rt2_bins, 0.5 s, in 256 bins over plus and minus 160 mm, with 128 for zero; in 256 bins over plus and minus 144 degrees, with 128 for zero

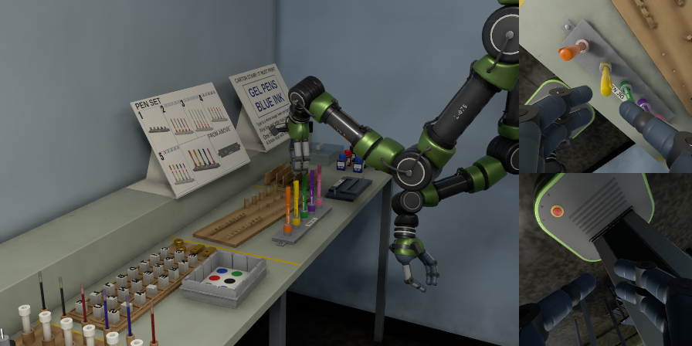R 249 43 736, -50 -6 -87, -44 -84 32, 17, tips 0 -18 145, 12 16 147, -12 16 147. L 624 105 1047, 1 0 -100, 63 -77 0, 24, tips 0 22 145, 12 -20 147, -12 -20 147. Base. Camera -2 1620 1545, 42 -86 -30, -90 -44 0

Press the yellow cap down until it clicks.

0 128 128 128 128 128 128 221 128 128 128 128 128 128 128 128 128 98 128 153 128 128 128 204 128 128 128 128 128 128 128 128 128 128 128 128
